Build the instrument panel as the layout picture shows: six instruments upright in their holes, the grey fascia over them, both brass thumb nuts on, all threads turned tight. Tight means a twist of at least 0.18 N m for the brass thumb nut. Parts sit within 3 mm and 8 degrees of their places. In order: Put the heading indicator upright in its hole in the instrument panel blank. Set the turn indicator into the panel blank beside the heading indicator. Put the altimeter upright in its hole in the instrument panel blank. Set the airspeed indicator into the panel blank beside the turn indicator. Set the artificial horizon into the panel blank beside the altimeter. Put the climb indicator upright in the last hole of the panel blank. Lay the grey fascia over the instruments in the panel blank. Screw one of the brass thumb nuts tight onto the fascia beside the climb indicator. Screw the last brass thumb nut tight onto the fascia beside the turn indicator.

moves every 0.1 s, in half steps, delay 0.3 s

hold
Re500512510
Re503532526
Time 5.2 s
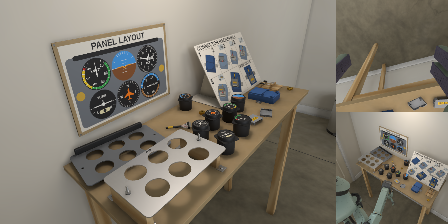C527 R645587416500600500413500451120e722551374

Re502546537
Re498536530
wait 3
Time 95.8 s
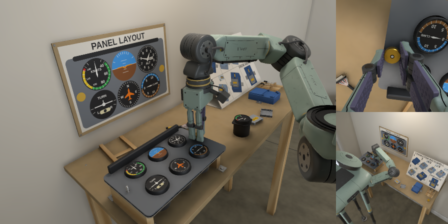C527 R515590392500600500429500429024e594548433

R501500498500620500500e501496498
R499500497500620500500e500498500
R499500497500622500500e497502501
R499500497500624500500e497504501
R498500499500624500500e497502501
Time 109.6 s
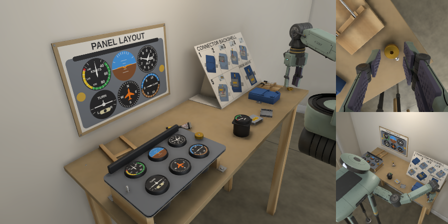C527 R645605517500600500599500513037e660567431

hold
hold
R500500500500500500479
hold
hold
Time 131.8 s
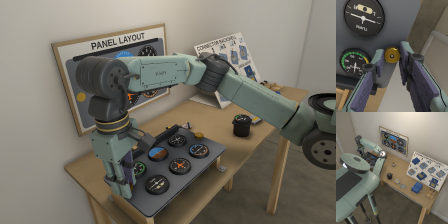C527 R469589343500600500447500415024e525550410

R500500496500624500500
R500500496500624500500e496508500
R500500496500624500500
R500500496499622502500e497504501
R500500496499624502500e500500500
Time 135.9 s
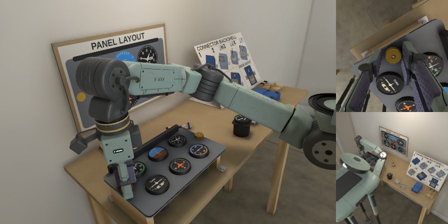C527 R469590342500600500453500588032e522557410

R502500501500376500500e500500500
R500500500500378500500e503492499
R499500502500376500500
R500500500500378500500e497502498
R500502500501376498500e500500500
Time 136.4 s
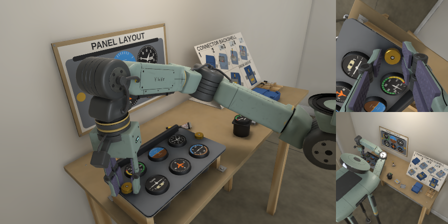C527 R469590342500600500400500506032e521558410

R500500500500376500500
R500498500500376500500e503496502
R499500502500376500500
R499500502500380500500
R500502500500376500500e492514497
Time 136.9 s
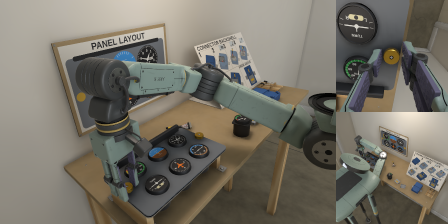C527 R469590342500600500450500413032e521558410

R500502500500394500500e503492499
R500498500500442500500
hold
hold
R500502500500500500487
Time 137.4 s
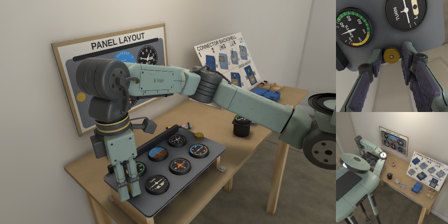C527 R469590342500600500553500415032e521559410

hold
R500500500
hold
hold
hold
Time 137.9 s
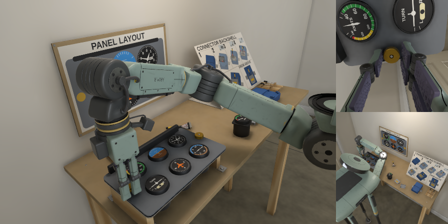C527 R469590343500600500560500420025e521559410

R501500498500504500493
R501500498500540500504
R501500498500588500500e512474500
R501500498500614500500
R501500498500622500500
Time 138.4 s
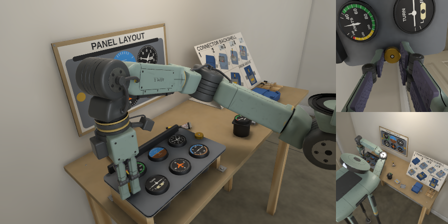C527 R469590343500600500559500419024e521559410

R502500497500624500500
R502500497500622500500
R502500497500624500500e509478496
R502500497500624500500e504488498
R502500497500622500500e500500500
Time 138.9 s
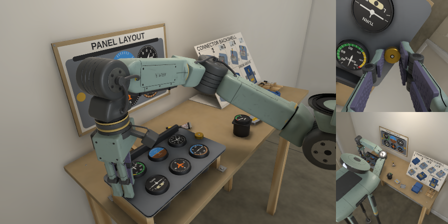C527 R469590343500600500468500405024e525552410

R502500497500622500500e498500496
R500500496500624500500e498502499
R500500496500622500500e498500496
R500500496500626500500e503496499
R500500496499624502500e500500500
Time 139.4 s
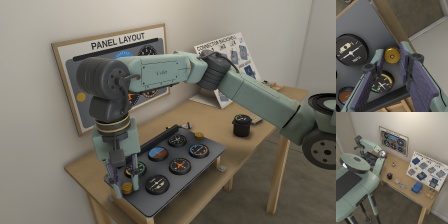C527 R469590343500600501400500498024e526549410

R499500497499622502500e502500501
R499500497499624502500e497504501
R499500497500624500500e500500500
R499500497500622500500e498502499
R499500497500624500500e501498498
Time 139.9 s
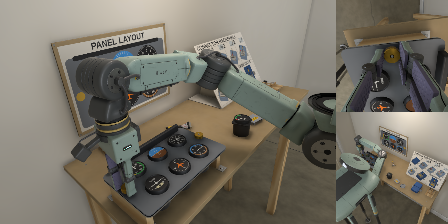C527 R469590343500600500445500584024e526548410

R499500497500624500500e497504501
R499500497502622501500
R499500497502622501500e498502499
R498500499500622500500
R500500500500622500500e500502500
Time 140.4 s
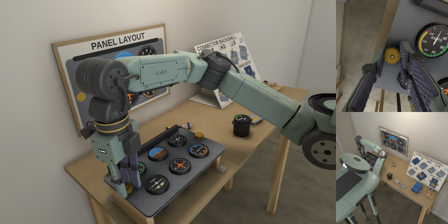C527 R469590343500600500552500586024e526549410

R500500500500622500500e502500501
R501500498500620500500
R501500498500584500500
R501500498500536500500
hold
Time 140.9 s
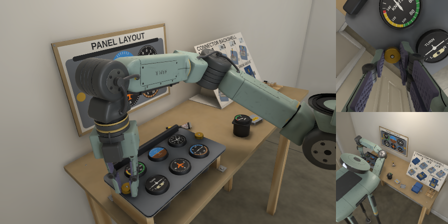C527 R469590343500600500600500492024e526548410

R501500498500500500500
R501500498500500500510
R501500498500500500508
hold
hold
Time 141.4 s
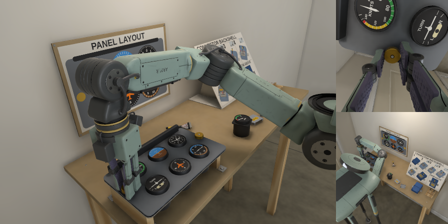C527 R469590343500600500589500455024e528545409

R500500500500496500500
R500500500500460500500
R500500500500414500500
R500500500500388500500e482536506
R500500500500382500500
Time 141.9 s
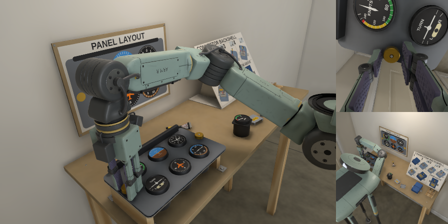C527 R469590342500600500590500456032e528545409

R500500500500380500500
R500500500500380500500
R498500499500382500500
R501500498500380500500
R501500498500380500500
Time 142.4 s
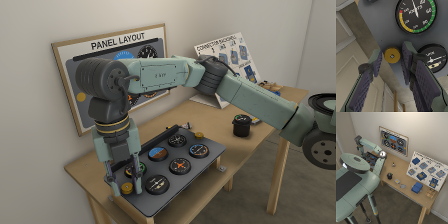C527 R469590342500600500583500555032e523554410

R500502500500382500500e499504502
R500500500500380500500
R502500501500382500500e502498501
R500500500500382500500e502498501
R500500500500386500500
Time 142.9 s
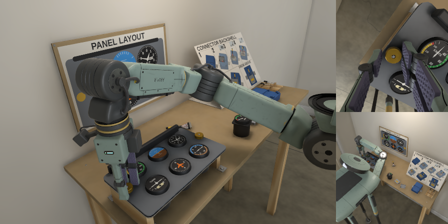C527 R469590342500600500500500600032e522558410

R500500500500420500500
R500500500500464500500
hold
R500500500
R500502500500502500487
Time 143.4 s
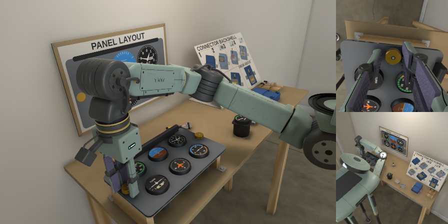C527 R469590342500600500417500556032e521559410

hold
hold
hold
hold
hold
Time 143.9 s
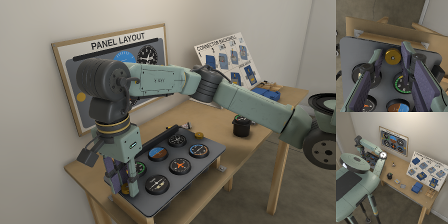C527 R469590342499600500416499554027e521559410

R503500499501502498492
R503500499501538498500
R503500499500584500500
R503500499500612500504
R503500499500618500500
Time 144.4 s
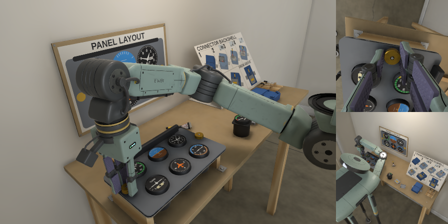C527 R469590342500600500421499562024e521558410

R504500498498618499500
R504498498498620499500
R502498497501620498500
R502498497501620498500e508482495
R502498497500620500500e501498498
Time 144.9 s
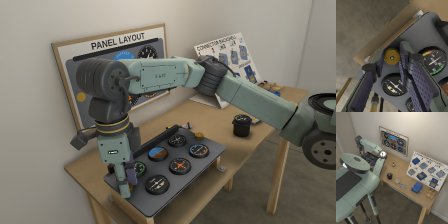C527 R469590343499600500513500599024e525551410

R502498497500622500500e503496499
R503498495497618501500e501502503
R500498496499618502500
R499498497498582499500e504492498
R499498497500538500500
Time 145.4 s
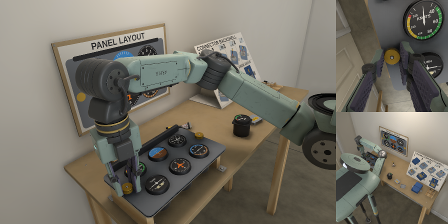C527 R469590343500600501589500545025e526549410

hold
hold
R499500497500550500500
R499500497500590500500
R499498497499572502500
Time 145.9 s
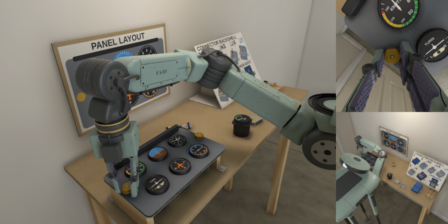C527 R469590343500600500600500500024e527548409

hold
hold
hold
R501498498498500499512
hold
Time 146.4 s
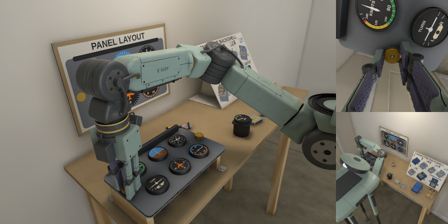C527 R469590343500600500591500457024e529544409

R501498498500500500500
R500500500
hold
hold
R500484500
R500452500
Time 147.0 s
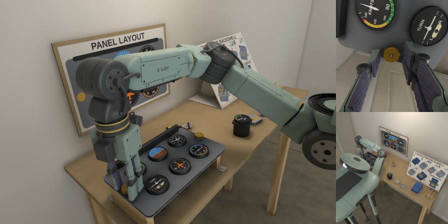C527 R469590342500600500590500457036e529544409

R508420491
R523400479e505472470
R531406470e497482470
R535430467e494492475
R527460476e494498482
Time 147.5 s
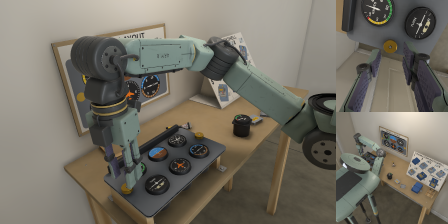C527 R470578341500600500590500457036e530540406

R512484489
hold
R500502500
hold
hold
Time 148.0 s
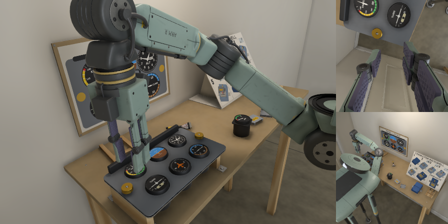C527 R476565336500600500590500457036e529538401

hold
hold
hold
hold
hold
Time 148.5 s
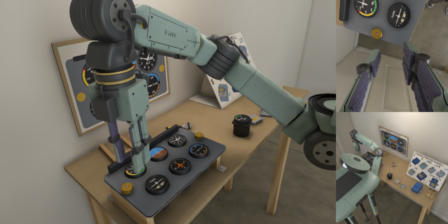C527 R477565336500600500590500457036e529538401

hold
hold
hold
hold
hold
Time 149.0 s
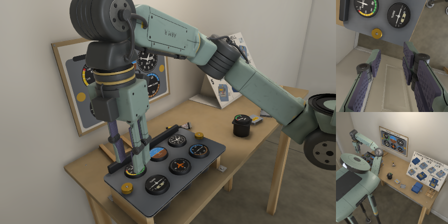C527 R477565336500600500590500457036e529538401

done
